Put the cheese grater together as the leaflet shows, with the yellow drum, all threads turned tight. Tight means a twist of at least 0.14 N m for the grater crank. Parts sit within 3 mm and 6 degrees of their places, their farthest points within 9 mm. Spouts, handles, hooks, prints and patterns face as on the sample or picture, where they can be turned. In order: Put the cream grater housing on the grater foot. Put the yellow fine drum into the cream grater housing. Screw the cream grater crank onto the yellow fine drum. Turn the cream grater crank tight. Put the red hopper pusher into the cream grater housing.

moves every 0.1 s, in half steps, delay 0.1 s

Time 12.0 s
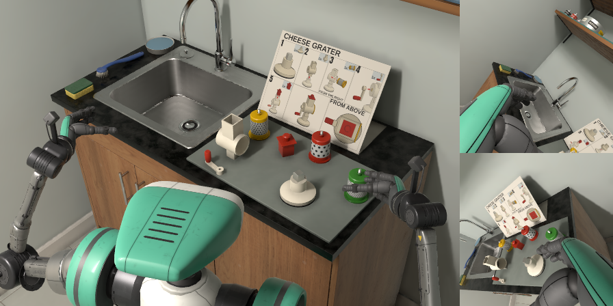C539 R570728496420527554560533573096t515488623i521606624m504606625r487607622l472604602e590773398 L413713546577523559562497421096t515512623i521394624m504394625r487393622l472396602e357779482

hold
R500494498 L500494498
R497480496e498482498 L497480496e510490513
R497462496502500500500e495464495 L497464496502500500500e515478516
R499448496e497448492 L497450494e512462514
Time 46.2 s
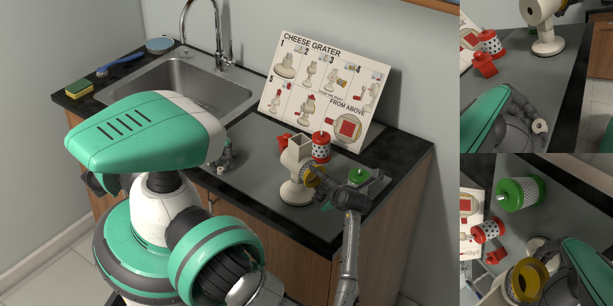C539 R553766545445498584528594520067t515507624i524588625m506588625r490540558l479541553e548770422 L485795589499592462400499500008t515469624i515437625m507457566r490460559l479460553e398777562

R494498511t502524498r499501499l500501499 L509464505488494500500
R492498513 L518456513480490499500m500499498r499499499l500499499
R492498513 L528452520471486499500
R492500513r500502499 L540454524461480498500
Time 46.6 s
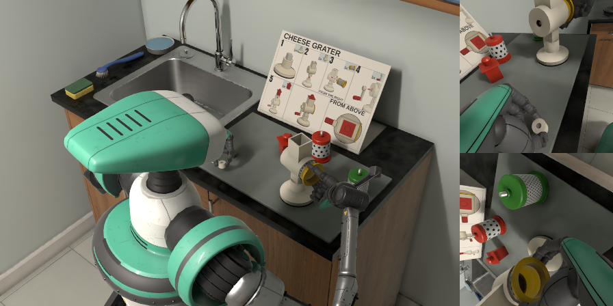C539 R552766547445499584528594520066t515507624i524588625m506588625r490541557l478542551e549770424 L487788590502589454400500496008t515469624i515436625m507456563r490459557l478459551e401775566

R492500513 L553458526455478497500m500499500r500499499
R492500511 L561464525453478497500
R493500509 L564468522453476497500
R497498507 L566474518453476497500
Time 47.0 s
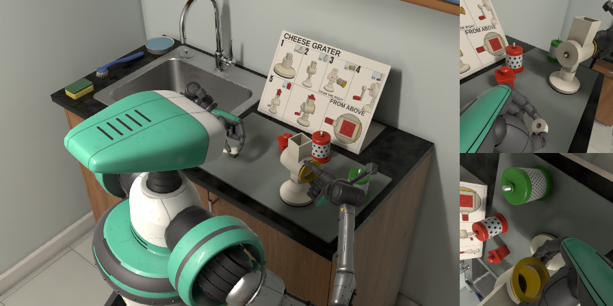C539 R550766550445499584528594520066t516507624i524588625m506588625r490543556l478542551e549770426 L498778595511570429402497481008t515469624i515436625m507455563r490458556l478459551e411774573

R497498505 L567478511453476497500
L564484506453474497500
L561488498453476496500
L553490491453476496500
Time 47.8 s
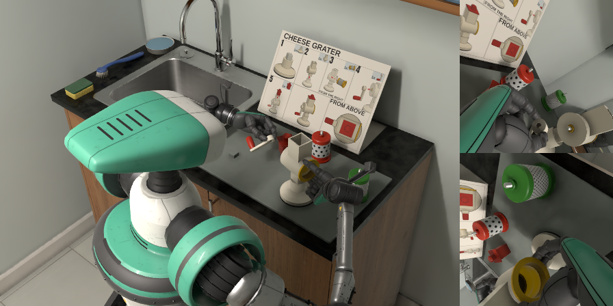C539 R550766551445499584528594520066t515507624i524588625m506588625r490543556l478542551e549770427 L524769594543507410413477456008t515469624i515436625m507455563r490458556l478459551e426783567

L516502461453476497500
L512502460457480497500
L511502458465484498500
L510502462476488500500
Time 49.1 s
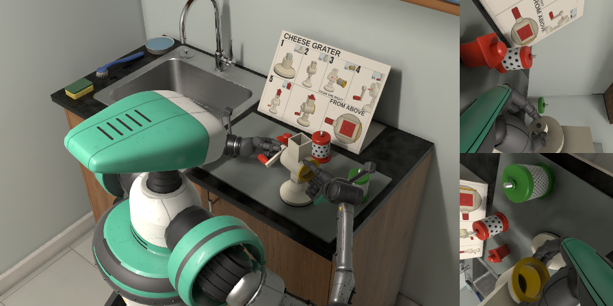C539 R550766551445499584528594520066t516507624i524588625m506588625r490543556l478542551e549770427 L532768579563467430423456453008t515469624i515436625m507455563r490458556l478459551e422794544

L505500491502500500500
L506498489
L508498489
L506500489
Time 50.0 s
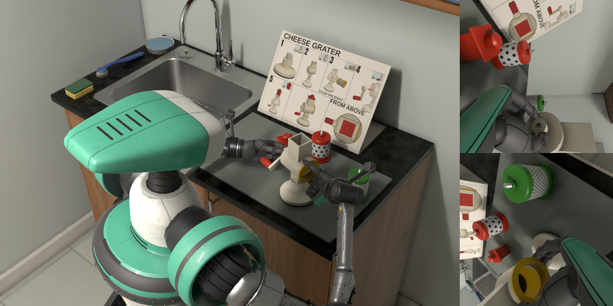C539 R550766551445499584528594520066t515507624i524588625m506588625r490543556l478542551e549770427 L534769575563467429424457452010t515470624i515436625m507455563r490458556l478459551e422794543

Lt501495499i501505499
Lt500501500i500499500
Lt500501500i500499500
Lt500502500i500498500
Lt500502500i500498500
Lt500503500i500497500
hold
Lt500502500m500501502r500501502l500501502
Lt500502500m500501505r500501504
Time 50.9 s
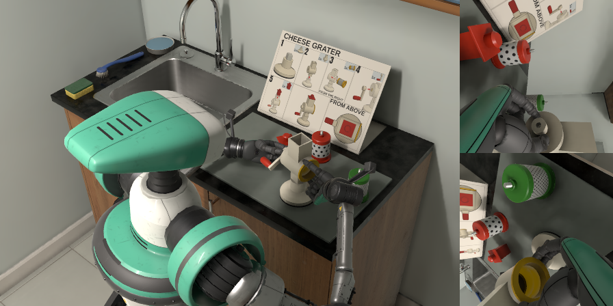C539 R550766551445499584528594520066t515507624i524588625m506588625r490543556l478542551e549770427 L534769575563467429423457452015t515473624i515432625m507455563r490458556l478459551e422794543

Lt500503500i500498500m500500506l500502505
L498500502t500508500i500492500m499500506r500501506
L495500507t500513500i500487500m499500503r500501505
L490498514t500514500i500487500m500500502r500501505l501500502
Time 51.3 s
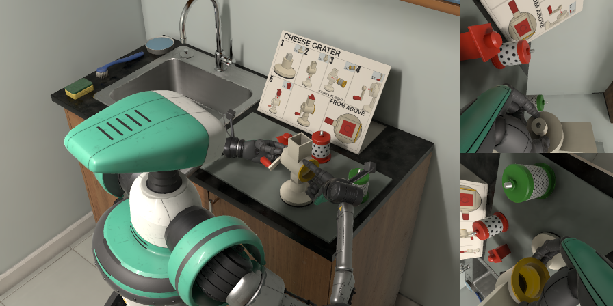C539 R550766551445499584528594520066t515507624i524588625m506588625r490543556l478542551e549770427 L534769575563467429423457452020t515477624i515429625m507456569r490459561l478461556e422794543

L487496518501502504500m500501504r500500502l501500502
L484490515500504514500r500500502
L481482509500508522500l500500502
L478474500499514533500
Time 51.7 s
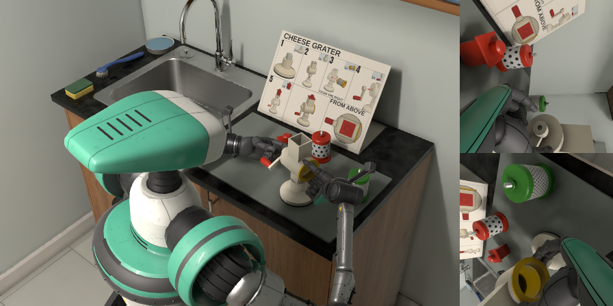C539 R550766551445499584528594520066t515507624i524588625m506588625r490543556l478542551e549770427 L532768578563470428425453453039t515490624i515416625m506457573r490460565l479461558e420793547

Ri498488500m501489499 L479466493499518541500
L478464491499518545500
L478466489497518547500
L473474486495516545500
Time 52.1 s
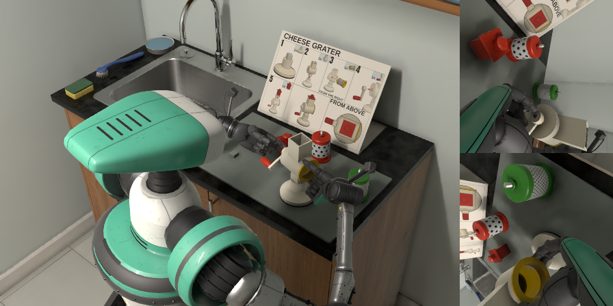C539 R550766551445499584528594520067t515507624i524589625m507589625r490543556l478542551e549770427 L527762577560487421436433462040t515491624i515416625m506457574r490460566l478461559e415784562

L469482481490512540500
L464492477485508535500
L461500474485504531500
L468502479487502522500
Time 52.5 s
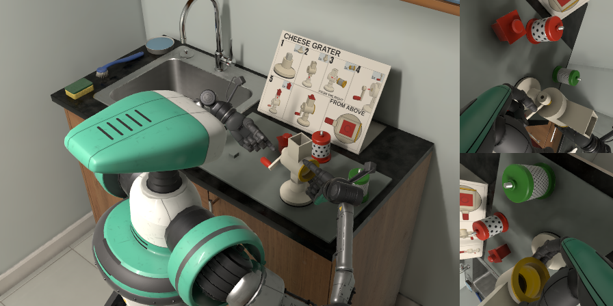C539 R550766551445499584528594520067t515507624i523589625m507589625r490543556l478542551e549770427 L520758573555499417457414473040t515491624i515416625m506457574r490460566l478461559e413775573

L479502485490502514500
hold
hold
L500500500
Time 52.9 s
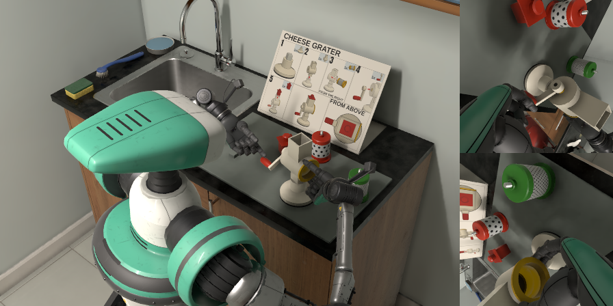C539 R550766551445499584528594520067t515507624i523589625m507589625r490543556l478542551e549770427 L515759569555499416468408480040t515491624i515416625m506457574r490460566l478461559e410773573

hold
L500502500
L500514500
L502528502
L507546505
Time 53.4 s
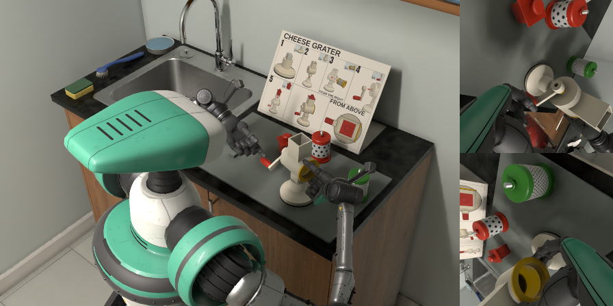C539 R550766551445499584528594520067t515507624i523589625m507589625r490543556l478542551e549770427 L515760570554499416468408480040t515491624i515416625m506457574r490460566l478461559e410774573

L518562511
L541568526
L563562538
L579534550
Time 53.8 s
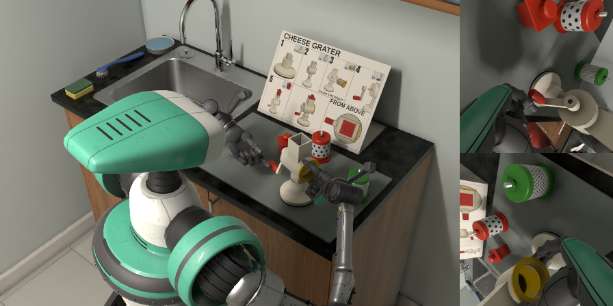C539 R550766551445499584528594520067t515507624i523589625m507589625r490543556l478542551e549770427 L519772572554499416467408480040t515491624i515416625m506457574r490460566l478461559e412776571

L586502555
L581464552
L570434543
L547410529
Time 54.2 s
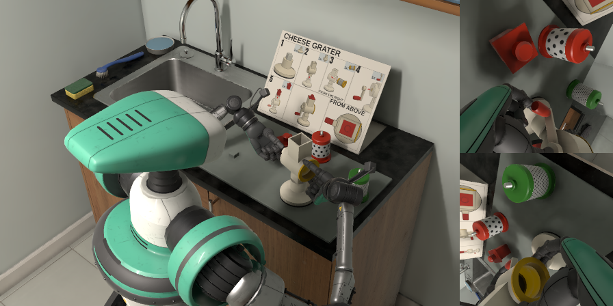C539 R550766551445499584528594520067t515507624i523588625m507589625r490543556l478542551e549770427 L537774583554499416467408480040t515491624i515416625m506457574r490460566l478461559e431774577

L520398513
L491396493
L464404477
L439426463
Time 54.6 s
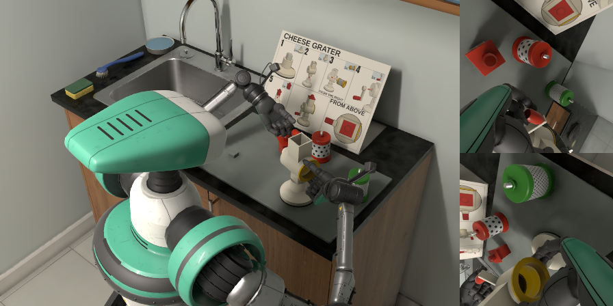C539 R550766551445499584528594520067t515507624i523588625m507589625r490543556l478542551e549770427 L542754587554500416468408480040t515491624i515415625m506457574r490460566l478461559e440766583

L421450452e441512495
L412484445
L414518443i500501500
L425552449
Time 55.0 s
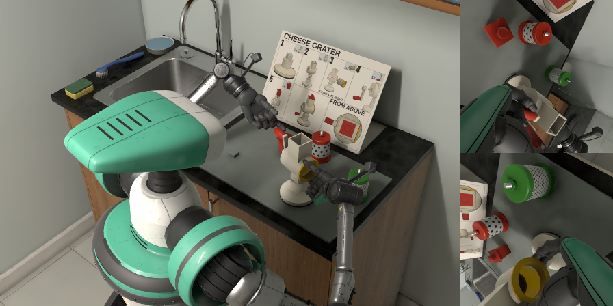C539 R550766551445499584528594520067t515507624i523589625m507589625r490543556l478542551e549770427 L527743577555500416468408479040t515491624i515415625m506457574r490460566l478461559e428767582

L441578461
L466596479
L493604495
L525600514
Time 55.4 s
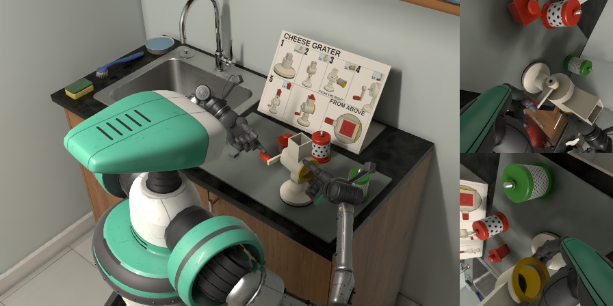C539 R550766551445499584528594520067t515507624i523589625m507589625r490543556l478542551e549770427 L514758569555499416467408479040t515491624i515416625m506457574r490460566l478461559e412776571

L550586530e536518494
L570560543e565508512
L583532551
L588496555
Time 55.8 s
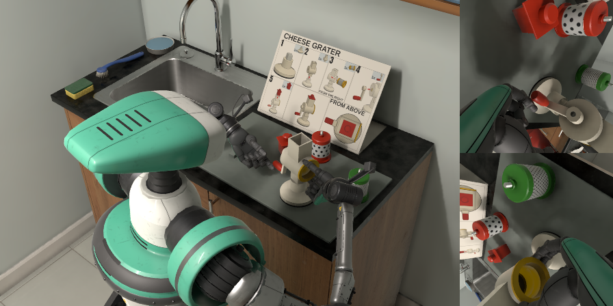C539 R550766551445499584528594520067t515507624i523589625m507589625r490543556l478542551e549770427 L524776574554499416467408480040t515491624i515416625m506457574r490460566l478461559e418780569

L584464553i500499500
L566432544
L548410531
L518398511
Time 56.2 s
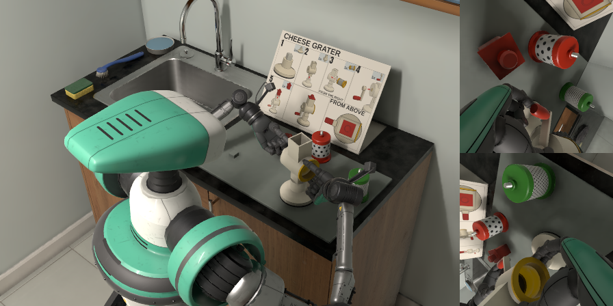C539 R550766551445499584528594520067t515507624i523588625m507589625r490543556l478542551e549770427 L541770585554499416467408480040t515491624i515415625m506457574r490460566l478461559e437774577

L491394493
L462404476i500501500
L439424461
L421456450i500502500
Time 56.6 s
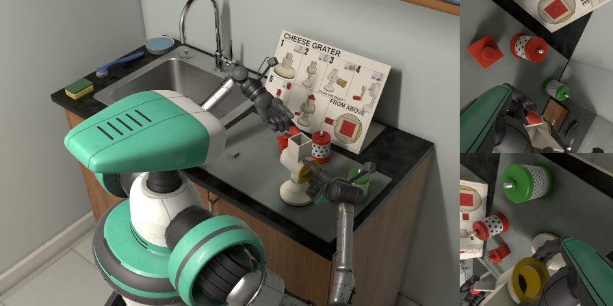C539 R550766551445499584528594520067t515507624i523588625m507589625r490543556l478542551e549770427 L540748585554500416468408479041t515491624i515415625m506457574r490460566l478461559e441767582

L412484445
L414520445
Rt503524498m499488499 L423552450e421546450
L443580463
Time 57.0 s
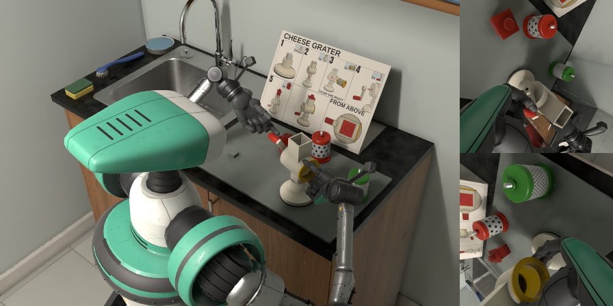C539 R550766551445499584528594520067t515507624i523588625m507589625r490543556l478542551e549770427 L522744573555500417468408479040t515491624i515416625m506457574r490460566l478461559e425771579

L466598477
L495604497i500499500
L525600514
Rt500524498 L552584532
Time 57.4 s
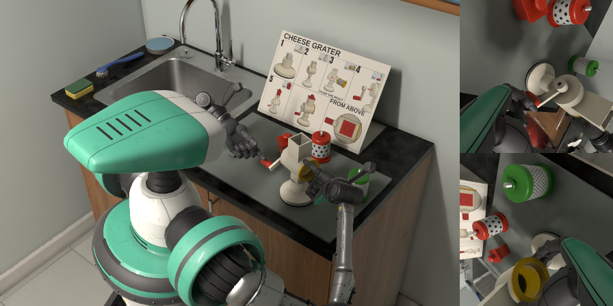C539 R550766551445499584528594520066t517507624i523589625m506588625r490543556l478542551e549770427 L515763568554499416467408480040t515491624i515416625m506457574r490460566l478461559e414780567

L570562545
L584530553
L588496555
L581460552
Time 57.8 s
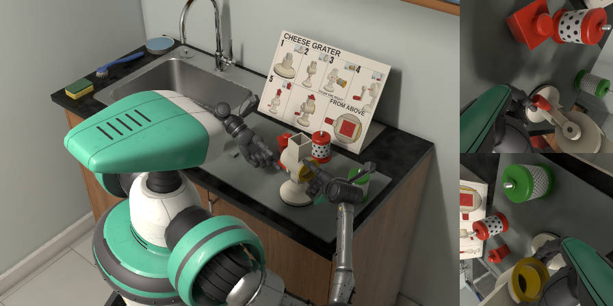C539 R550766551445499584528594520066t516507624i523588625m506588625r490543556l478542551e549770427 L529777577554499416467408480040t515491624i515416625m506457574r490460566l478461559e425781569

L568430544
L545408529
L518396511i500501500
L487396492
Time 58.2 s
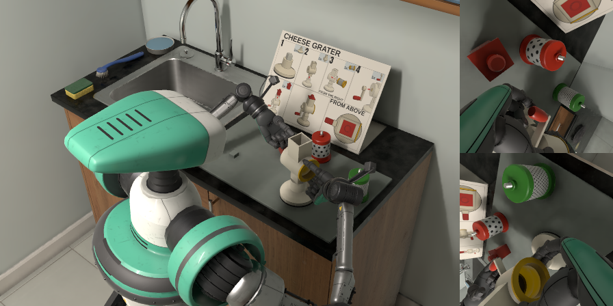C539 R550766551445499584528594520066t516507624i523588625m506588625r490543556l478542551e549770427 L543764586554499416467408480040t515491624i515415625m506457574r490460566l478461559e442772577

L462404476
L437424462e468504503
L421450450
L421486448
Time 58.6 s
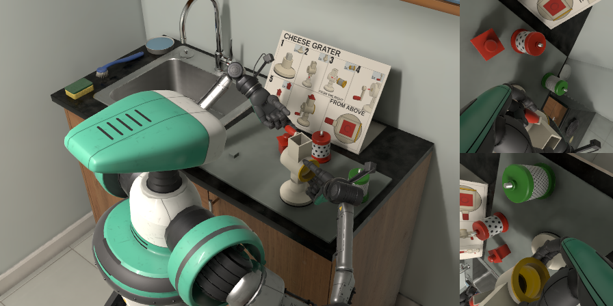C539 R550766551445499584528594520066t515507624i523588625m506588625r490543556l478542551e549770427 L536744582555500416468408479040t515491624i515415625m506457574r490460566l478461559e440769581

L428514453i500501500
L444530465
L459536474
L475534484
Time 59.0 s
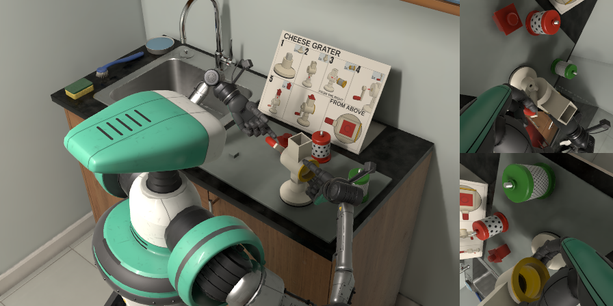C539 R550766551445499584528594520066t515507624i523588625m506588625r490543556l478542551e549770427 L521745572555500416468408479040t515491624i515416625m506457574r490460566l478461559e427775576

L486526490
Rt500524497 L493514495i500499500
hold
L500500500
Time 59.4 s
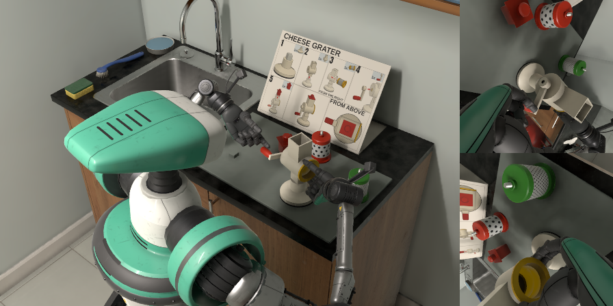C539 R550766551445499584528594520066t515507624i523588625m506588625r490543556l478542551e549770427 L517751569554499416468408480040t515491624i515416625m506457574r490460566l478461559e422778572

hold
L500502500
L498508500
L494516499
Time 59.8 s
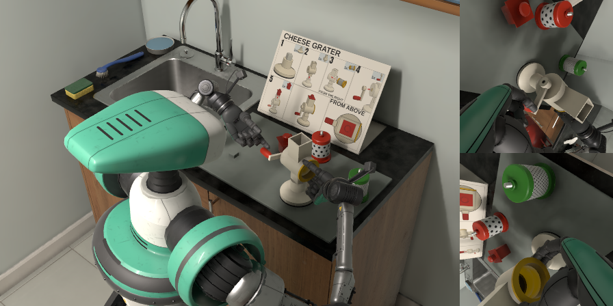C539 R550766551445499584528594520066t515507624i523588625m506588625r490543556l478542551e549770427 L517751569554499416468408480040t515491624i515416625m506457574r490460566l478461559e422778572

L493524495
L493530493
L495532497
L498532498
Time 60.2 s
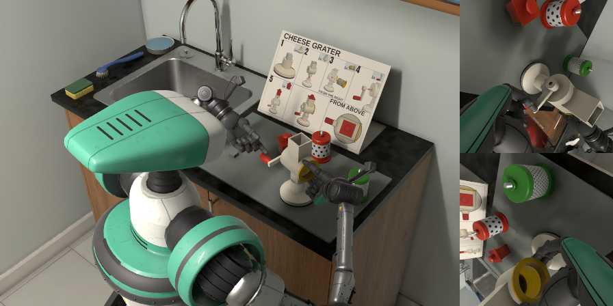C539 R550766551445499584529594520066t514507624i523588625m506588625r490543556l478542551e549770427 L516757569554499416467408480040t515491624i516416625m506457574r490460566l478461559e419780569

L500528500i499499500
Rt504524498i499488500 L502520502
R500500498498500500500 L502512502
Li498495499
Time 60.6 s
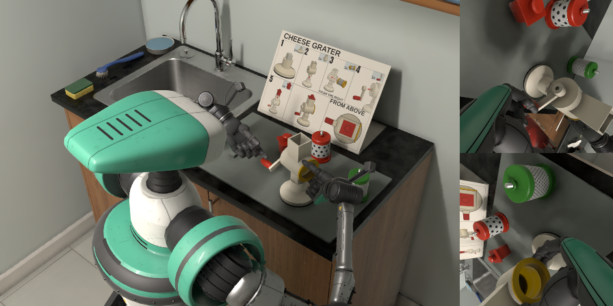C539 R550766551445499584529594520066t513506624i524588626m506588625r490543556l478542551e549770427 L516761569554499416467408479038t515491624i516420626m506457574r490460566l478461559e418781567

Rt506524498 Li498494499
Li498493499
R500500500 Li498492499
L496498501i498492500
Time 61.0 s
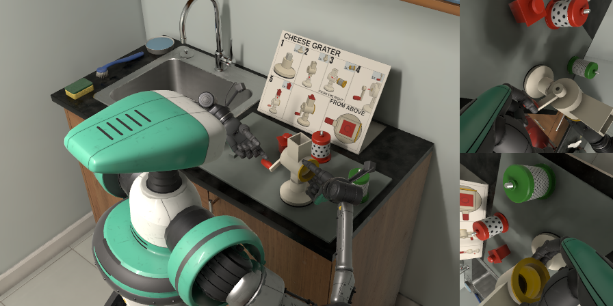C539 R550766551445500584529594519066t514506624i524588626m507588626r490543556l478542551e549770427 L516762569554499416467408479038t515491624i516419625m506457574r490460566l478461559e418782567

R500500500502500500500 L495496505
R500500500507500491500 L490492512i498493500
R500498500511500482500 L485488521500500500500t500497500i499501500
R500498500518500473500 L485484533506502497500t500495500i501511500
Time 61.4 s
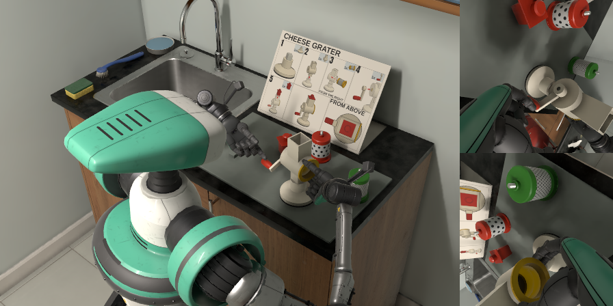C539 R550766551445500584534591522066t517506624i524588626m506588626r490543556l478542551e549770427 L515760571554499416467408480042t515491624i514411625m506457574r490460566l478461559e417781567

R500498498524500464500 L489484542509504494500t500495500i501511500e508490515
R500498498531500454500 L498488551516506489500t500496500i501505500
R500500500532498450500e475522474 L510490559526508486500t500497500i500504500
R498500500534498450500 L523492567533510480500t500497500
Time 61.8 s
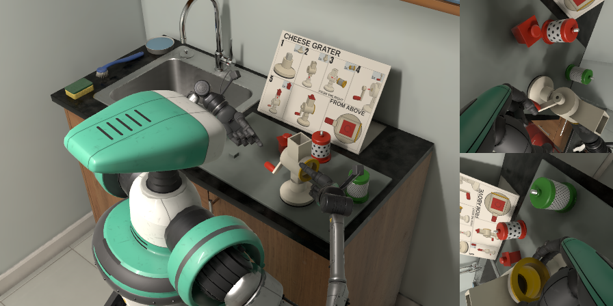C539 R550766551445500583558571539066t517506624i524588626m506588626r490543556l478542551e546773421 L513758581551505414461412472032t515486624i515422625m506457574r490460566l478461559e419779571

R498500500534500450500 L532492574539512477500t500497500i500503500
R500500498534500450500t500524497 L537492575541512477500t501496500i501505500
R500500498534500450500 L537490577543512475500t500499500i500501500
R500500500533500452500 L535490575543512475500t500499500
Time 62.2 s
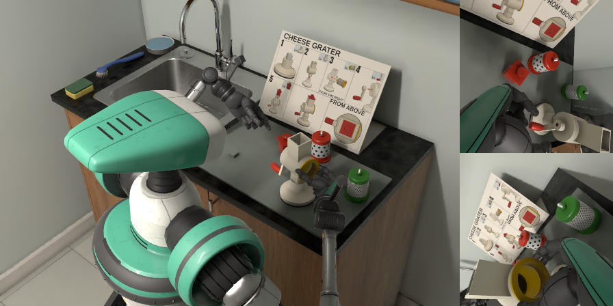C539 R550766551444500583578532553066t517506624i524588626m506588626r490543556l478542551e541776417 L520757597545521413444431454026t515482624i515426626m506457574r490460566l478461559e426772578

R498500500529500457500 L536494571543512475500i500498500
R500500500523500466500 L535500565543512477500
R500498498516500475500t500518499i499491500m501492499 L535508555543512477500
R500500498510500486500t500506500i500497500m500497500 L533518541543512475500
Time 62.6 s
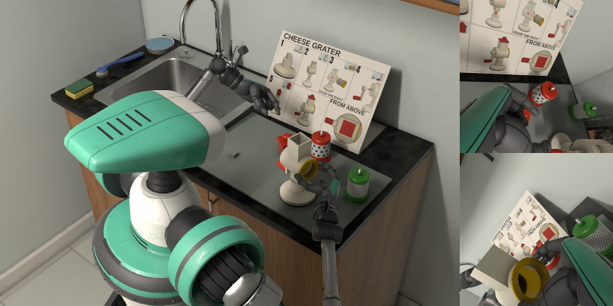C539 R550766551444500583583497556066t516506624i524588626m506588626r490543556l478542551e544773414 L527757612542540419429459443026t515482624i515425626m506457574r490460566l478461559e434766583

R500500500505500495500t500499500i500501500m500501500 L530528525541512475500
R502498498t500499500i500501500 L524534512537512478500
R501498496t500499500i500502500m500502500 L521534503531510481500
R506498489t500498500i500502500m500502500 L514528498524506486500
